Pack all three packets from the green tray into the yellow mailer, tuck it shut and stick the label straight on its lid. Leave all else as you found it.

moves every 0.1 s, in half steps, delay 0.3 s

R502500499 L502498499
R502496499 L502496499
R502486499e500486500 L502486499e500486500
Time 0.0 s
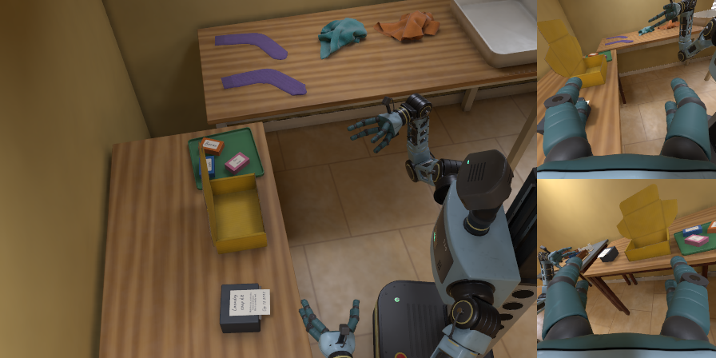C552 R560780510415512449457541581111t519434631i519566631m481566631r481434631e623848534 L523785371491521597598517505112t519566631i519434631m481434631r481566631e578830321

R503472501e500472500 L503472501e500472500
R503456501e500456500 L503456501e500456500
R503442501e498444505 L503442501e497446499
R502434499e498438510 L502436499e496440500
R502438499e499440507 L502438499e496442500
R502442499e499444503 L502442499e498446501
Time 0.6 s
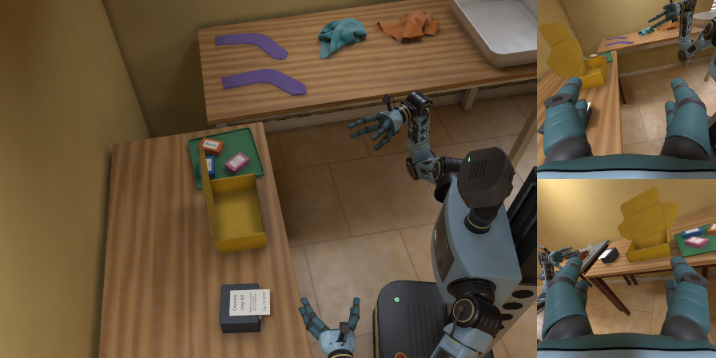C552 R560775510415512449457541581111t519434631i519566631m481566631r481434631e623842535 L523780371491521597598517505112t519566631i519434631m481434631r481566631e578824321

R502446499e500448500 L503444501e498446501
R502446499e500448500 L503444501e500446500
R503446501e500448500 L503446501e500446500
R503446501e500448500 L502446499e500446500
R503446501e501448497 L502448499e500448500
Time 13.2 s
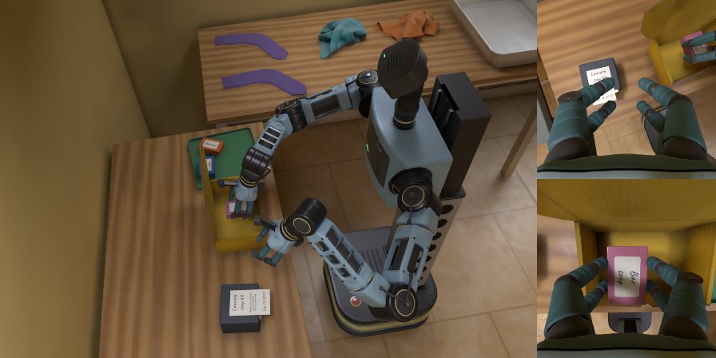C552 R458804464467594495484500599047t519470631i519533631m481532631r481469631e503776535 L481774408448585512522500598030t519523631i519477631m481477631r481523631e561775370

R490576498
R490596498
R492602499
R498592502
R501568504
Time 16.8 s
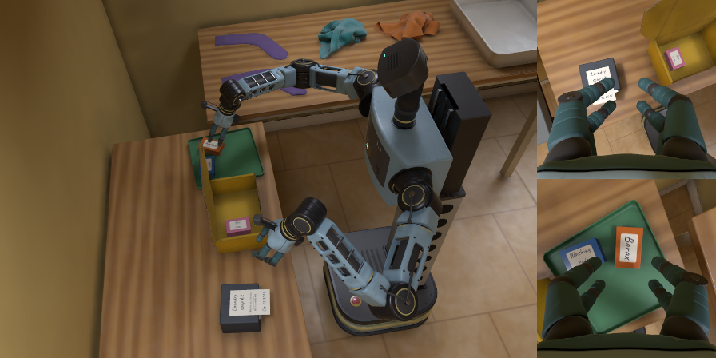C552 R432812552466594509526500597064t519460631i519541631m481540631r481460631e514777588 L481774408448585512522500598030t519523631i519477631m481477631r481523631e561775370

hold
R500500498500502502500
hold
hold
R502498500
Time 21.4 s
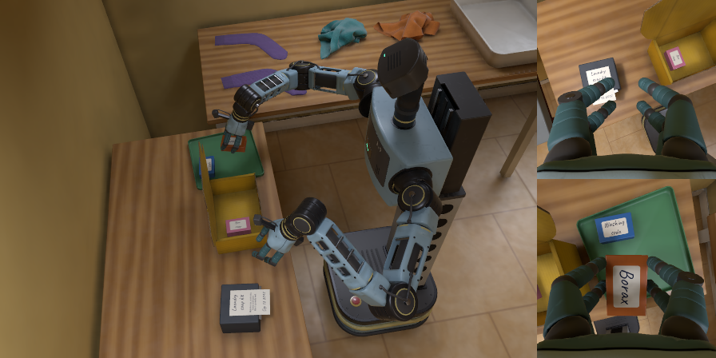C552 R449803526463593502505500600050t519467631i519534631m481533631r481467631e511777584 L481774408448585512522500598030t519523631i519477631m481477631r481523631e561775370

R512506347498478500500
R507506357498478500500
R505506384498482500500
R504504417498488502500
R503502453
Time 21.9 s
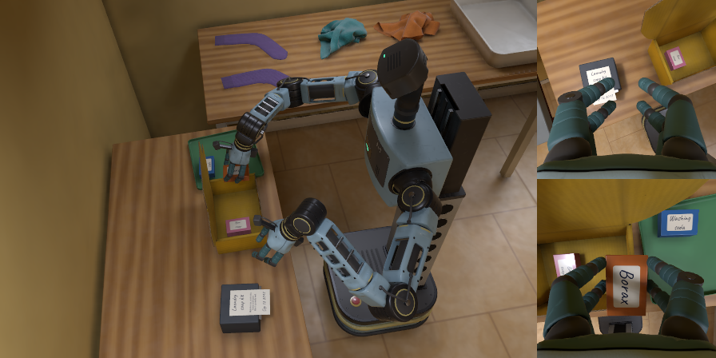C552 R452804493464593497489499599050t519467631i519534631m481533631r481467631e503777561 L481774408448585512522500598030t519523631i519477631m481477631r481523631e561775370

hold
R501498496498498500500
hold
hold
hold
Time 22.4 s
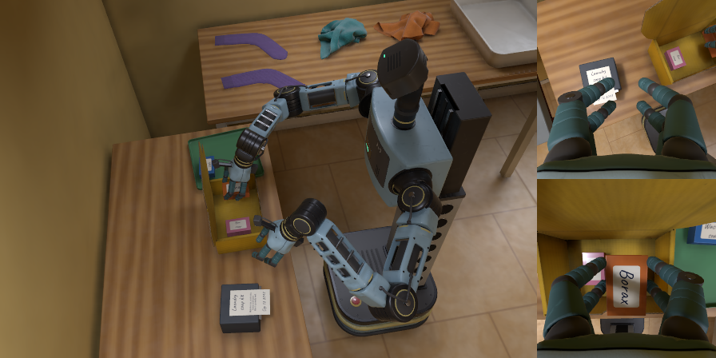C552 R452804482464593494484500599050t519467631i519534631m481533631r481467631e501775552 L481774408448585512522500598030t519523631i519477631m481477631r481523631e561775370

R498518502e503516495
R492542501
R490576499
R488598500
R492602501
R496592503
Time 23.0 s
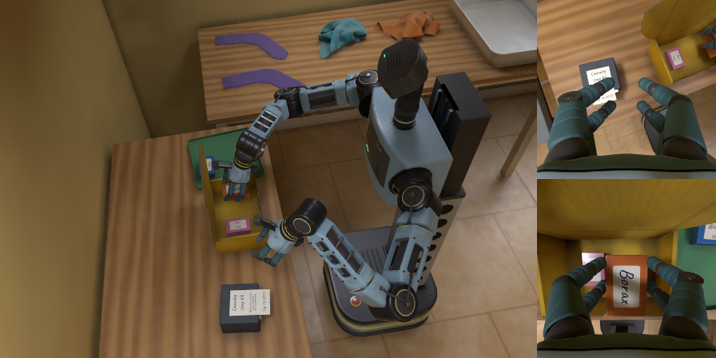C552 R452807482464593494484500599050t519467631i519534631m481533631r481467631e502777552 L481774408448585512522500598030t519523631i519477631m481477631r481523631e561775370

R500566502
R502542502
R503520504
hold
hold
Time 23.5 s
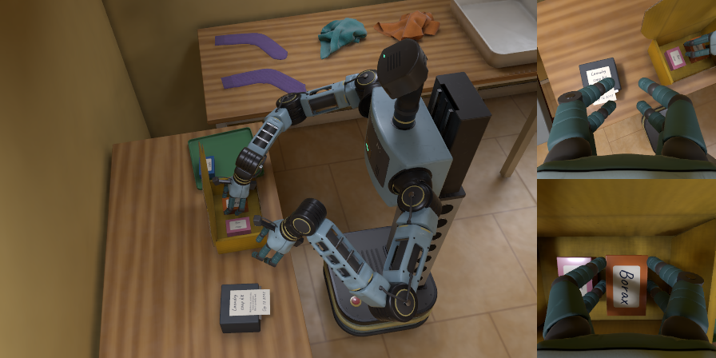C552 R450826482464593494484500599050t519467631i519534631m481533631r481467631e504785553 L481774408448585512522500598030t519523631i519477631m481477631r481523631e561775370

R502498502
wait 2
R502494502t500504500i500493499m500493499r500507499
R502488502t500501500i500501500m500501500r500501500
R502470502t500498500i500502500m500502500r500498500
R503448504t500496500i500504500m500504500r500496500
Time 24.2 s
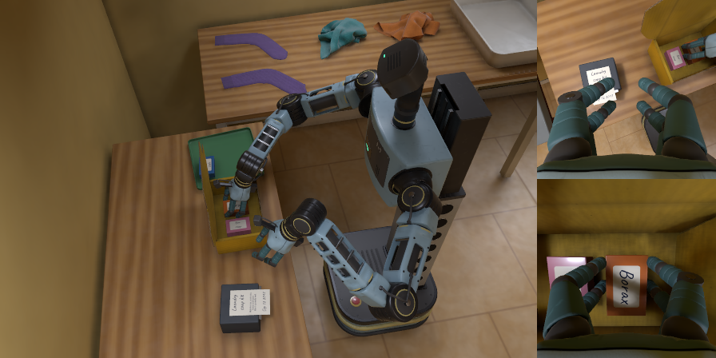C552 R450829482464593494484500599050t519467631i519534631m481533631r481467631e505786553 L481774408448585512522500598030t519523631i519477631m481477631r481523631e561775370

R507418505t500493500i500505500m500506500r500493500
R512396512
R513394534m500504500r500496500
R511406563500502500500t500499500m500501500r500499500e496472541
R507432600502504500500e507486572
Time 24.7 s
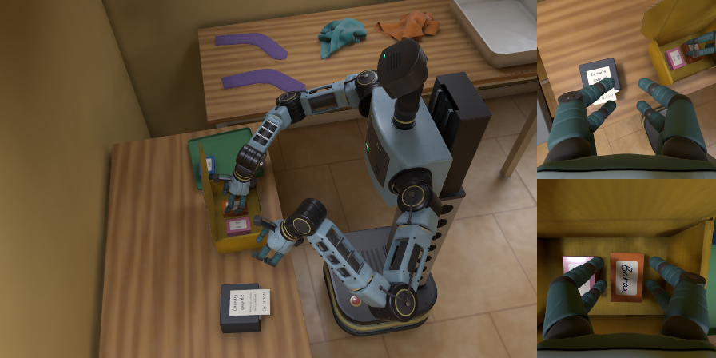C552 R450819482464593494484500599060t519462631i519538631m481538631r481462631e504783553 L481774408448585512522500598030t519523631i519477631m481477631r481523631e561775370

R501460631502506500500e518498596
R490480649502508498500
R474494653500508498500
R452508639500508498500
R429524620500506500500
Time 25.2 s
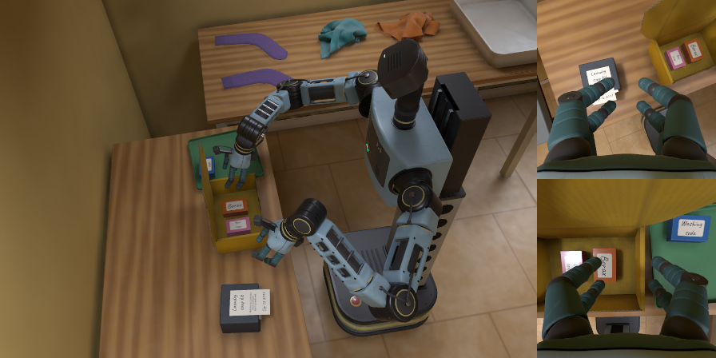C552 R452804499463593495486500599064t519460631i519540631m481540631r481460631e504778564 L481774408448585512522500598030t519523631i519477631m481477631r481523631e561775370

R413544592502506500500
R405554569502506502500
R418554545502506502500
R437542527
R464526515
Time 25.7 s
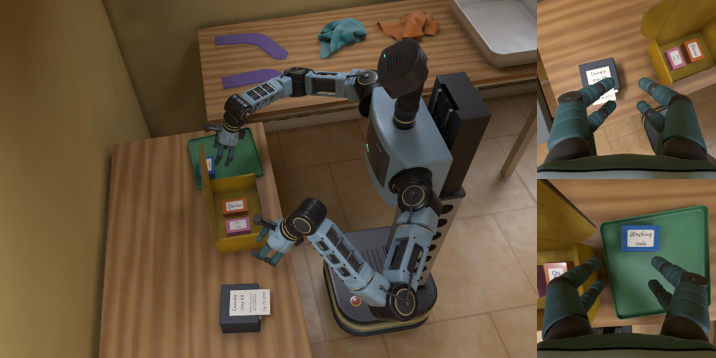C552 R437809525464593496491500600064t519460631i519540631m481540631r481460631e509778579 L481774408448585512522500598030t519523631i519477631m481477631r481523631e561775370

hold
hold
hold
hold
R502508502500498500500t500488500i500512500m500512500r500488500
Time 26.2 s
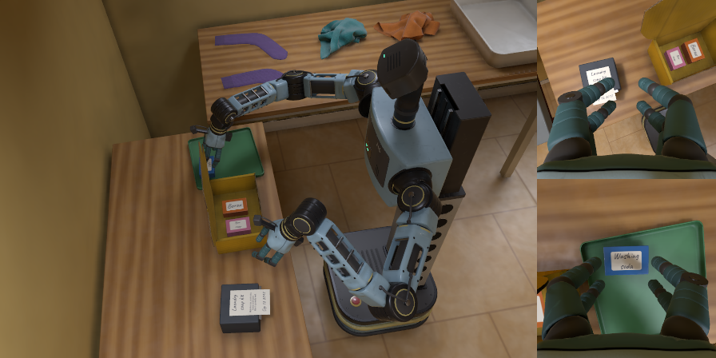C552 R428815529464593498492500600064t519460631i519540631m481540631r481460631e508778576 L481774408448585512522500598030t519523631i519477631m481477631r481523631e561775370

R503516504500496500500t500482500i500518500m500518500r500482500
R503524506
R501524506t500491500
R499524504
R494520503
R492518499
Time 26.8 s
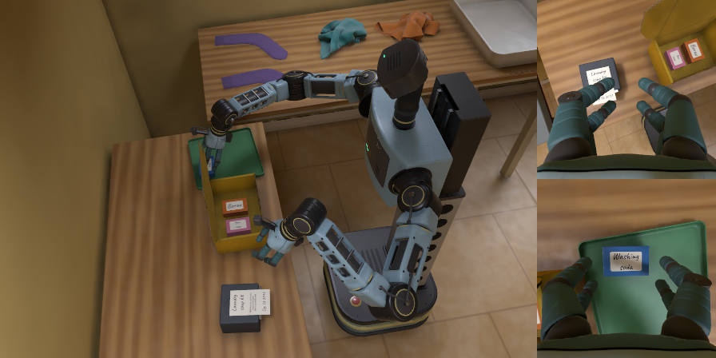C552 R428817529464593497491500600095t519444631i519555631m481555632r481445631e508780577 L481774408448585512522500598030t519523631i519477631m481477631r481523631e561775370

R490518498
R486522498
R483526496
R484528498
R488528500
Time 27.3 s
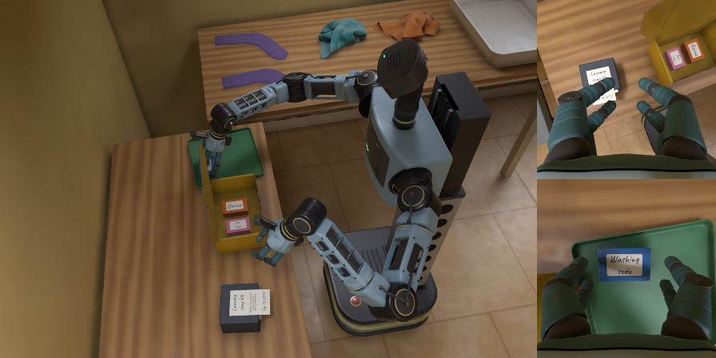C552 R427822529464593497491500600099t519442631i519558631m481558631r481442631e508781575 L481774408448585512522500598030t519523631i519477631m481477631r481523631e561775370

R494522499
R498516500
hold
R500504502
hold
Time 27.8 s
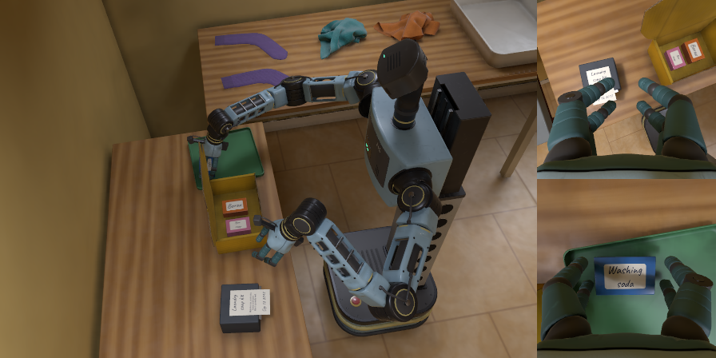C552 R424827529464593497491500600099t519442631i519558631m481558631r481442631e507782573 L481774408448585512522500598030t519523631i519477631m481477631r481523631e561775370

hold
hold
Rt500505500i500495500m500496500r500505500
hold
Rt500505500m500496500
Rt500505500i500495500m500496500r500504500
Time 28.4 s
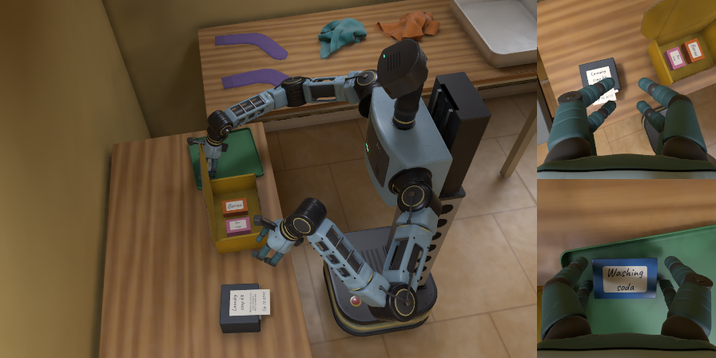C552 R423828529464593497491500600098t519443631i519557631m481557631r481443631e507782572 L481774408448585512522500598030t519523631i519477631m481477631r481523631e561775370

Rt500505500i500495500m500496500r500504500
Rt500505500m500496500r500504500
Rt500505500i500495500m500496500r500504500
Rt500499500i500499500m500496500r500505500
Rt500499500i500501500m500496500
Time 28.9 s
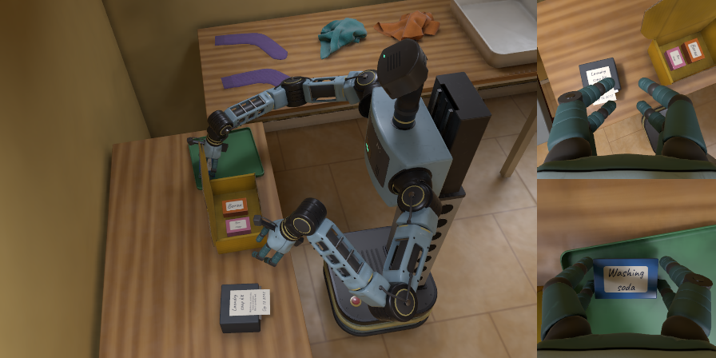C552 R423828529464593497491500600084t519450631i519550631m481552631r481449631e507782572 L481774408448585512522500598030t519523631i519477631m481477631r481523631e561775370

Rt500502500i500497500m500498500r500502500
Rt500507501i500491501m500493501r500508501
Rt500511501i500485501m500487501r500513501
R504496501t500510500i500484500m500485500r500515500
R506486501r500514500
R512472502i500485500m500486500
R531446502
R555424500500498500500
R582406492
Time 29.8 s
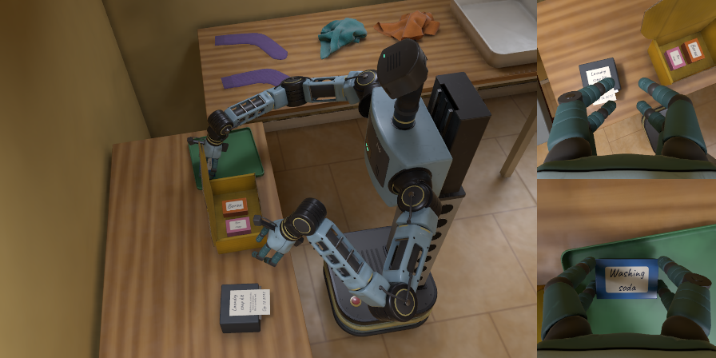C552 R424828529464593497491500600078t519453631i519548631m481547631r481453631e507782573 L481774408448585512522500598030t519523631i519477631m481477631r481523631e561775370

R602398481500496500500
R610406453500496500500
R606422424500496498500e492492489
R589448388500494498500
R571468362
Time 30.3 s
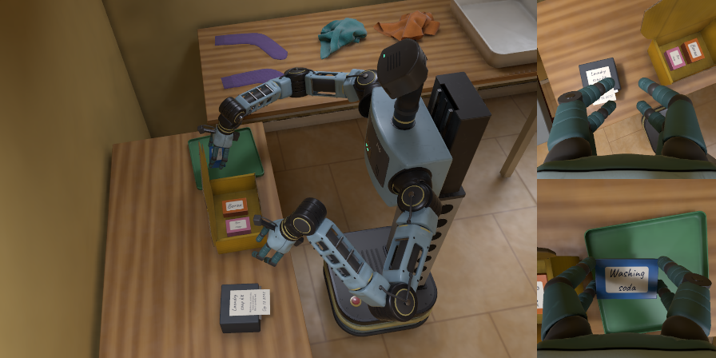C552 R439809526463593496489500599078t519453631i519548631m481547631r481453631e511778582 L481774408448585512522500598030t519523631i519477631m481477631r481523631e561775370

R552486343500494498500
R538496335
R529504338500496500500
R524506347498496500500
R520504376
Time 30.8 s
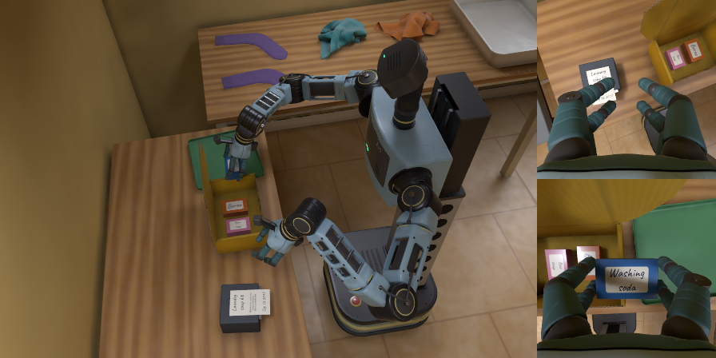C552 R453803502464593495486500599078t519453631i519548631m481547631r481453631e506778571 L481774408448585512522500598030t519523631i519477631m481477631r481523631e561775370

R515502409498496500500
R510500448
hold
hold
hold
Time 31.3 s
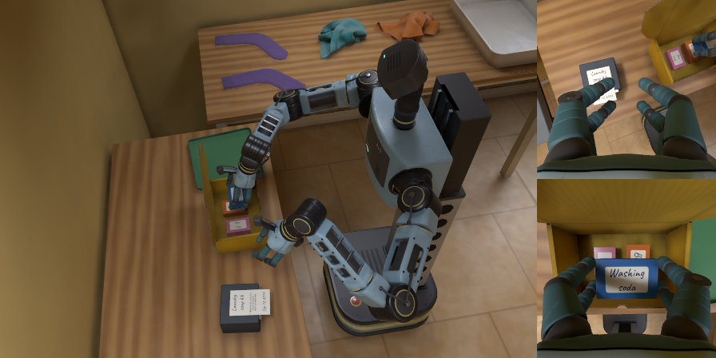C552 R457804474464593495484499599078t519453631i519548631m481547631r481453631e501775546 L481774408448585512522500598030t519523631i519477631m481477631r481523631e561775370

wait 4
R501498504
hold
hold
R503498504
hold
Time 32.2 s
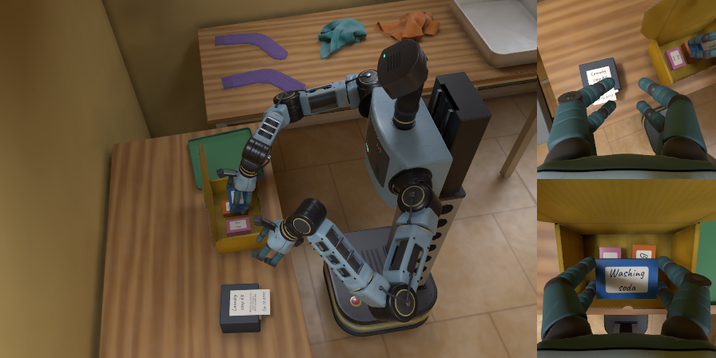C552 R456804473464593494483500599078t519453631i519548631m481547631r481453631e501775545 L481774408448585512522500598030t519523631i519477631m481477631r481523631e561775370

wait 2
R496522503
R492550501e508530497
R490580501e510540499
R490592499
R494578501
R498552502
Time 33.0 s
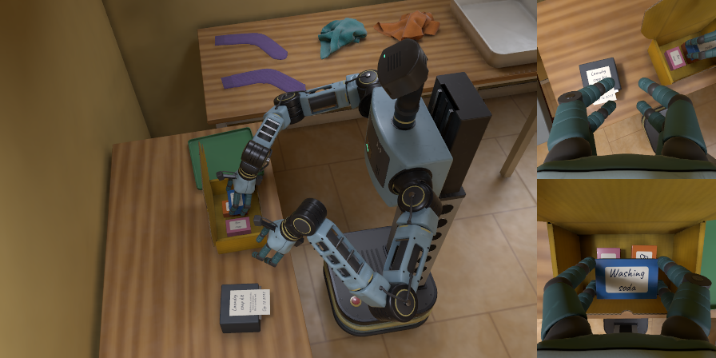C552 R455811473464593494483500599078t519453631i519548631m481547631r481453631e502778545 L481774408448585512522500598030t519523631i519477631m481477631r481523631e561775370

R503526504
hold
hold
hold
R502494502t500507500i500490500m500490500r500510500
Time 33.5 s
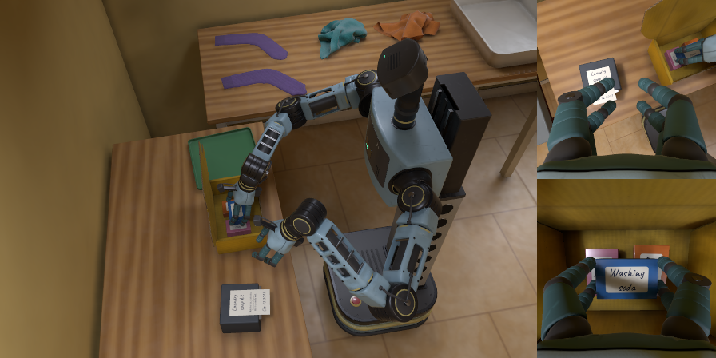C552 R454822473464593494483500599078t519453631i519548631m481547631r481453631e504783546 L481774408448585512522500598030t519523631i519477631m481477631r481523631e561775370

R502482502t500502500i500497500m500497500r500503500
R504450501t500499500i500501500m500501500r500499500
R509418503t500497500i500503500m500503500r500497500
R515404504t500495500i500505500m500505500r500495500
R517412506t500492500i500507500m500507500r500492500
R515440504t500494500i500505500r500494500
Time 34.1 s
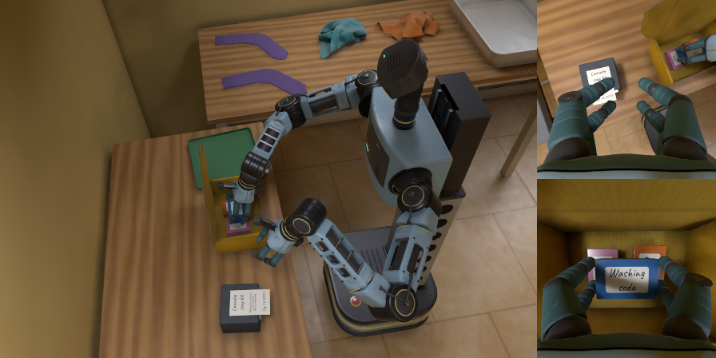C552 R455816473464593494483500599082t519451631i519550631m481550631r481451631e503780546 L481774408448585512522500598030t519523631i519477631m481477631r481523631e561775370

Rm500503500r500497500
hold
Ri500499500
hold
hold
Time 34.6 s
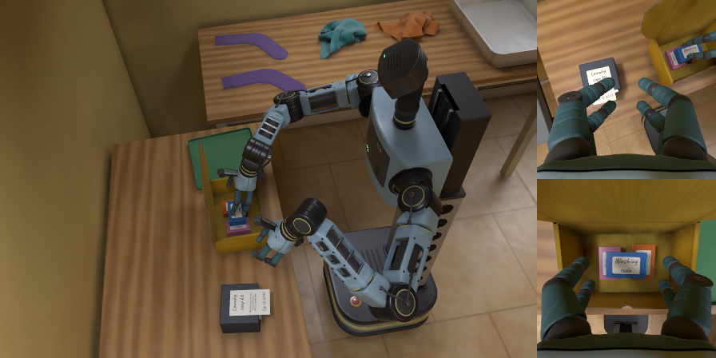C552 R457804473464593494483500599094t519445631i519555631m481556631r481445631e502775546 L481774408448585512522500598030t519523631i519477631m481477631r481523631e561775370

R502488514500492502500t500512500i500489500m500489500r500511500 L495498507498508500500
R502476526503480504500i500488500 L484498513496516499500
R501454548503462506500t500512500i500488500m500489500r500511500 L467498521492528499500
R500436567505446505500t500512500i500489500m500489500r500511500e501488573 L451498527488538500500
R498420583507434505500t500512500i500488500m500489500r500511500 L440500533486548500500
R496414594509426507500t500512500i500488500m500489500r500511500 L435500536484554500500
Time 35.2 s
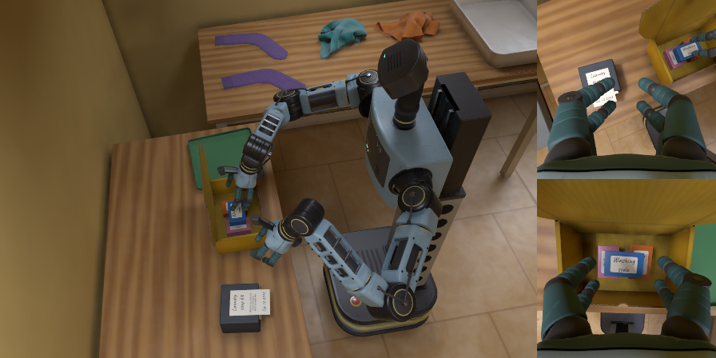C552 R457801476463593491474499597073t519456631i519545631m481546631r481454631e501774550 L479774409450585514529501596030t519523631i519477631m481477631r481523631e558775372

R484414599509420509500t500512500i500488500m500489500r500511500 L433500536484558500500
R475418603507418509500t500511500i500488500m500488500r500512500 L433498536484558500500
R463422603507418507500t500505500i500495500m500488500r500511500 L431498539484558502500
R452428602507420507500t500504500i500494500m500494500r500506500 L431498539484558502500
R440442588509420509500i500498499m500498499r500502499 L429500539484558502500
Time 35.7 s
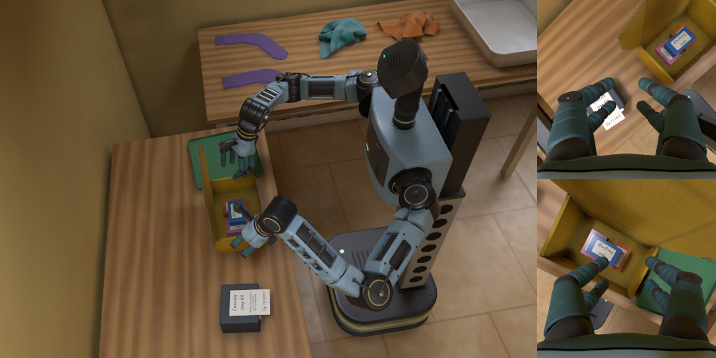C552 R455786492466592479434492575043t519471631i519531631m481533632r481467632e502770564 L467774415456587522559509580030t519523631i519477631m481477631r481523631e547774378

R428456571509420509500t500505499i500492498m500495498r500506498 L431500537484558500500
R414476545507422509500t500501500i500498500m500498500r500502500 L432500534484556500500
R407494524507428509500m500498500 L438498531486552502500
R418504508505442507500 L449498526488542502500
R437508501505458507500 L464498519492530503500
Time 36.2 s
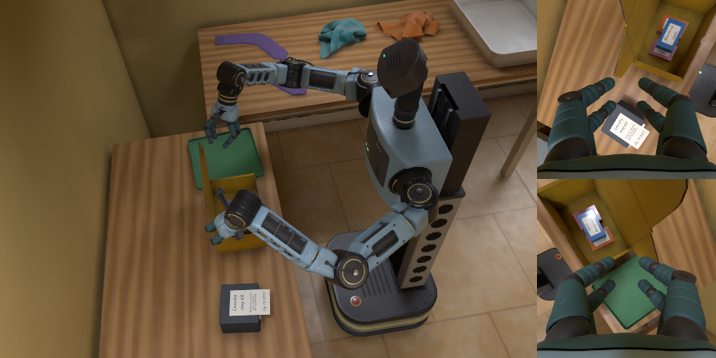C552 R442773511478592466403485521027t519478631i519522630m481523630r481477631e504762572 L451774424469590529588517544030t519523631i519477631m481477631r481523631e531766392

R465504497505476505500 L481498511494516503500
R486502498
hold
hold
L502498502500500500500
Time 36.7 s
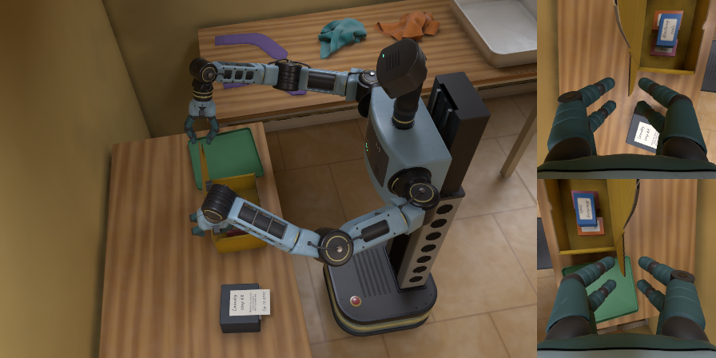C552 R429774512486592463402482492029t519477631i519523631m481523631r481477631e501756562 L443774428474592530595519524030t519523631i519477631m481477631r481523631e525759401

hold
hold
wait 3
R506498499 L504500499
hold
hold
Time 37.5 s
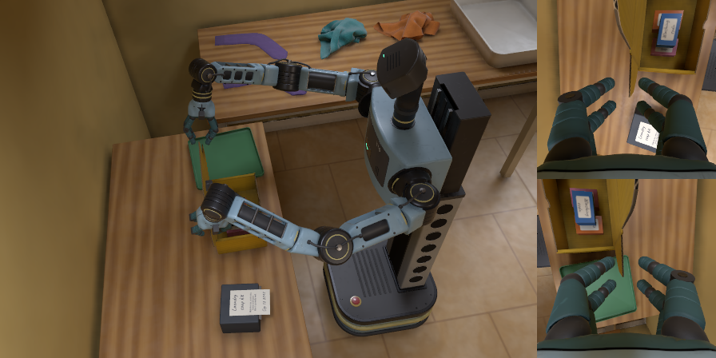C552 R429774512485592464402481491029t519477631i519523631m481523631r481477631e501755561 L443774428474592529595519524030t519523631i519477631m481477631r481523631e525759401

R504500499
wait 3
R504506497t500505500i500495500m500495500r500506500 L503506504t500494500i500505500m500505500r500495500
R505516493 L503516508
R506530489t500505500i500495500r500506500 L502530512t500494500
R506538487t500505500i500495500m500495500r500506500 L500538514t500494500i500505500m500505500r500495500
R506538487t500505500i500495500m500495500r500506500 L500538514t500494500i500505500m500505500r500495500
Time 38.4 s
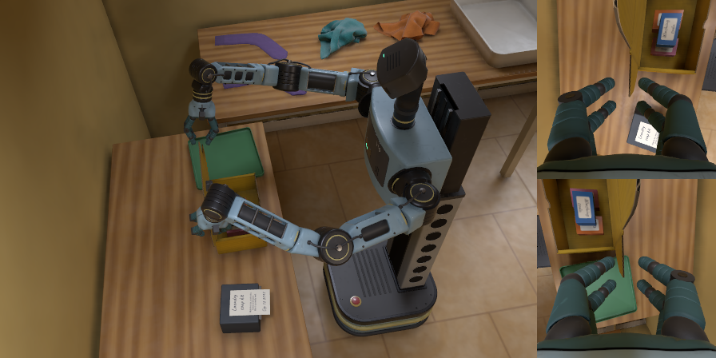C552 R429775511485592464402481491026t519479631i519522631m481521631r481479632e501756561 L443775428474592529595519524025t519520631i519479631m481479631r481521631e525760401

R506532489t500505500i500495500r500506500 L500532512t500494500
R505520493t500505500i500495500m500495500r500506500 L501520510t500494500i500505500m500505500r500495500
Rt500505500i500495500m500495500r500506500 Lt500494500i500505500m500505500r500495500
Rt500505500i500495500r500506500 Lt500494500i500505500m500505500r500495500
Rt500505500i500495500m500495500r500506500 Lt500495500i500505500m500505500r500495500
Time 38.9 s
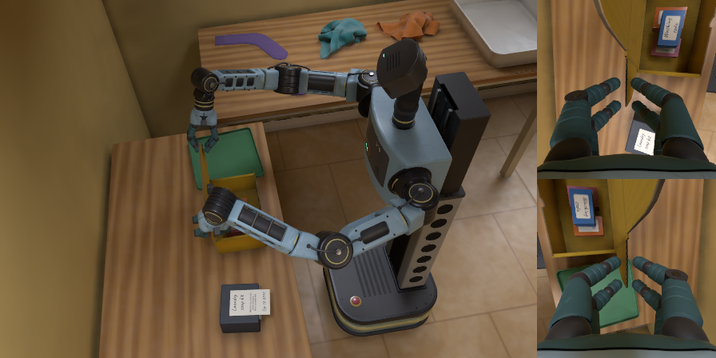C552 R430781509485592464402481491012t519486631i519515631m481515631r481487632e501760562 L443781430474592529595519524011t519512631i519485631m481485631r481515631e526764401

R506500501500506498500t500505500i500494500m500495500 L506500501502496498500t500499499i500505500m500505500r500495500
R508500501499514496500t500504500i500499499m500498500r500501499 L509500503501488496500t500500499i500499500m500499500r500495500
R516500500499530490500t500503498i500494497m500495498r500506497 L515500506505470491500t500497499i500502500m500502500r500499500
R522500497498546486500t500506496i500490495m500490495r500511494 L520498509506454487500t500493497i500506497m500506497r500496497e502514500
R528500496497558482500t500508495i500486493m500486493r500514493 L524498511508440485500t500490497i500512495m500513495r500492496e502516498
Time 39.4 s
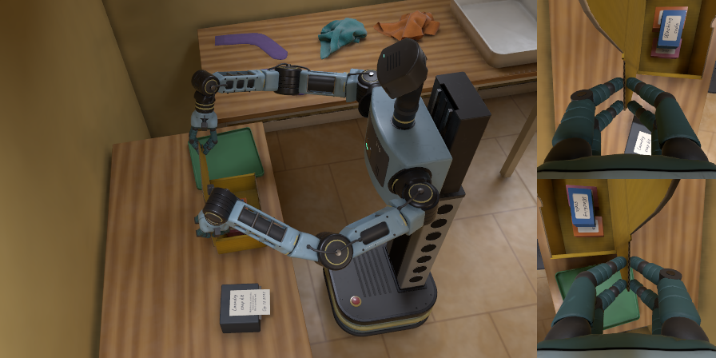C552 R430783508485592464402481492001t519493631i519510632m481510631r481493632e501761562 L443783431474592529595519524001t519507632i519490631m481490631r481509631e526764401

R530498496497566480500i500487494r500512494 L526498514510434482500t500489495i500514493m500516492r500489494e502516500
R533498491493568481500e503516508 L527498516512432484500i500513494m500515493r500491496e500516500
R533498489489568481500m500487494e503520510 L527500520516432485500
R534500487485568482500i500489495 L528500522518432487500
R534500485484568484500 L526500524521432491500
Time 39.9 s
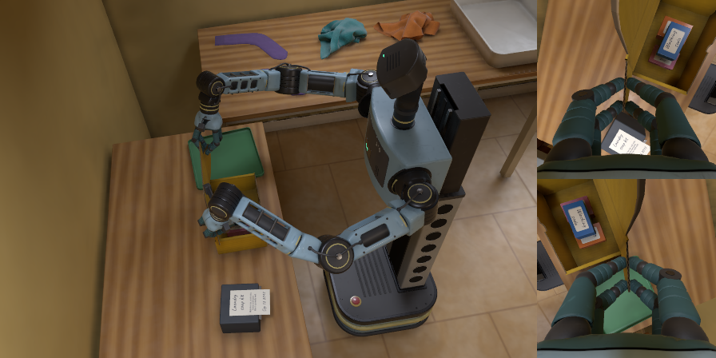C552 R434783508483593469404492528000t518494630i519508631m481510631r481495630e502763566 L447783433474593524582508557000t518506632i519492631m481490631r481504629e527768399

R534504483480568489500 L528502526523432495500
R536506483477566495500 L528506528525432502500
R540510482472566502500 L533510530526434510500
R544514481469564509500 L535514531525436519500
R548518483466558515500 L539518529526442526500
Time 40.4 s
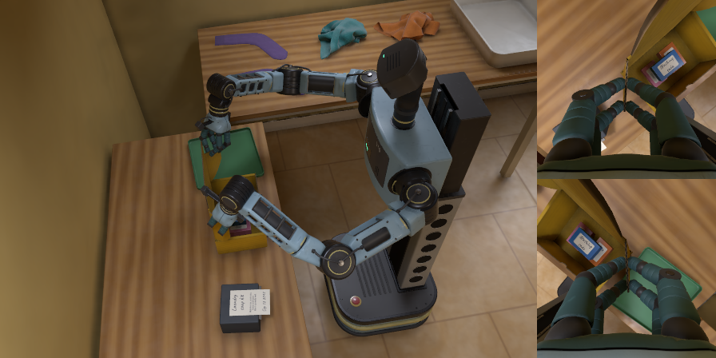C552 R441783505477592469429506570000t518494630i519508630m481509631r481495631e503768570 L452783438469592523546493589000t518506631i519492631m481491631r481505630e529774397

R550524484465550523500 L541524528525448533500
R553534490463536534500 L546534525525462545500i500511495
R558544495462522544500 L552542521520476554500e596582453
R559554503467506553500 L555552514513494561500
R556558508476494558500i500491497m500489496 L554556508503506562500i500509496m500513495r500490495
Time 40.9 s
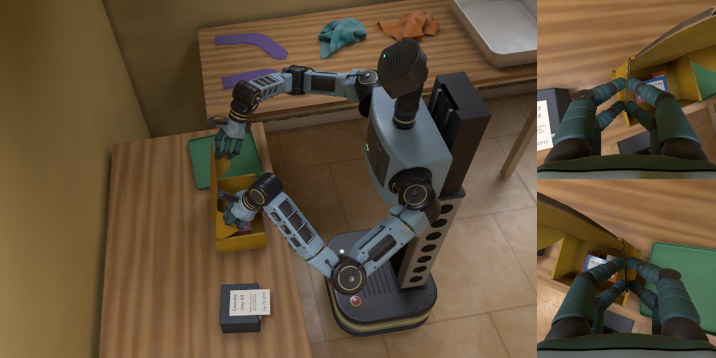C552 R449786502454581463462519590000t518493631i519507630m481509630r481495631e510778582 L459786444445581520508481598000t518507632i519493630m481491631r481506630e539786390

R546554509488486552500 L545552503496514553500
R533544507496484541500 L537540503490514542500
R521528505500488526500 L522524501492510526500
L512512502
hold
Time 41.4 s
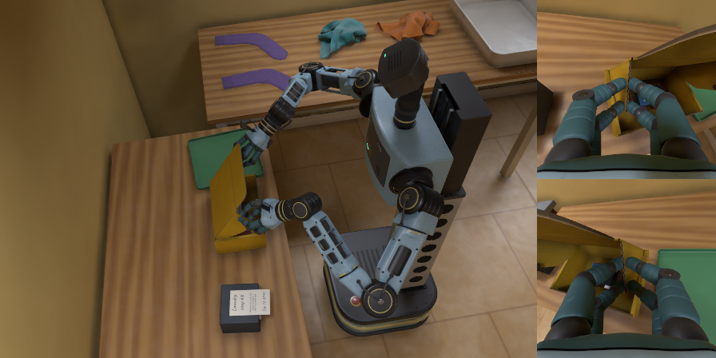C552 R459796503429552452456521587000t519492631i519507630m481508630r481494631e527786598 L468796446418552523514479597000t518507632i519493630m481491631r481506630e562797380

hold
hold
L502498500t500491496i500507497m500509496r500491496
Rt500510495m500491496r500514493 Lt500497499i500503499m500503499r500497499
Lt500501500i500499500m500499500r500501500
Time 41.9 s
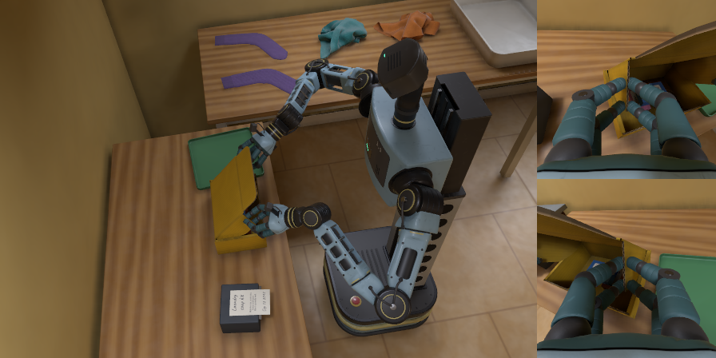C552 R461798503427546449451517585000t519492631i519507631m481508630r481493632e530786600 L470798446415546524518483597000t518508632i519492631m481491631r481508631e565798379

Lt500503500i500497500m500497500r500503500
Lt500505500i500495500m500495500r500505500
Lt500516498i500482500m500482500r500518499
Lt500525499i500471500m500471500r500528500
Lt500531499i500463500m500464500r500536500
Lt500532500i500468500m500468500r500532500
Li500479500m500480500
hold
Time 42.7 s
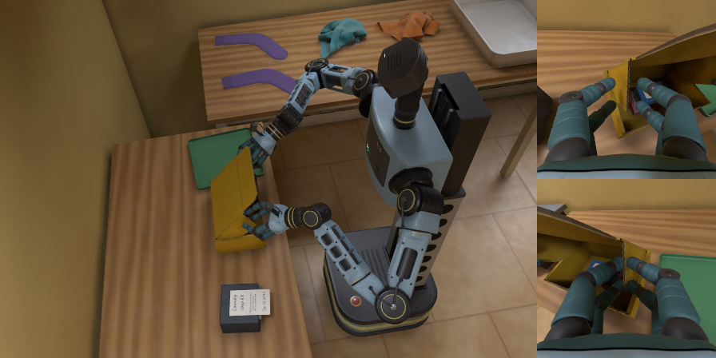C552 R461798503427546449451517585000t519492631i519507631m481508630r481493632e530786600 L470798446414546524519483597048t518532632i519467631m481467632r481532631e565798378

hold
L504498499500502500500
L512494496502504498500
L521490489505510493500
L527484466510520484500
